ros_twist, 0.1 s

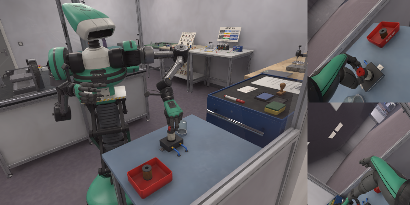R 420 37 353, 16 99 -4, 98 -15 9, 96, tips 15 -12 123, 21 106 124, 4 106 125, -13 107 122, -28 104 102. L 425 337 103, -1 -1 -100, -98 -17 1, 21, tips 15 -30 124, 24 -68 126, 6 -64 124, -9 -41 57, -22 -41 52. Base. Camera 1204 127 611, -90 15 -41, 20 98 -7

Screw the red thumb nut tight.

right_twist: {linear: {x: 0.000, y: 0.000, z: 0.000}, angular: {x: 0.00, y: 0.00, z: 0.00}}
right_gripper: {position: 0.096}
right_thumb: {thumb_x: 0.000, thumb_y: 0.000, thumb_z: 0.000}
right_index: {index_x: 0.000, index_y: 0.000, index_z: 0.000}
right_middle: {middle_x: 0.000, middle_y: 0.000, middle_z: 0.000}
right_ring: {ring_x: 0.000, ring_y: 0.000, ring_z: 0.000}
right_little: {little_x: 0.000, little_y: 0.000, little_z: 0.000}
left_twist: {linear: {x: 0.006, y: 0.002, z: 0.000}, angular: {x: 0.02, y: -0.02, z: -1.48}}
left_gripper: {position: 0.007}
left_thumb: {thumb_x: -0.010, thumb_y: 0.003, thumb_z: -0.007}
left_index: {index_x: 0.000, index_y: 0.000, index_z: 0.000}
left_middle: {middle_x: 0.000, middle_y: 0.000, middle_z: 0.000}
left_ring: {ring_x: 0.000, ring_y: 0.000, ring_z: 0.000}
left_little: {little_x: 0.000, little_y: 0.000, little_z: 0.000}
cmd_vel: {linear: {x: 0.000, y: 0.000}, angular: {z: 0.00}}
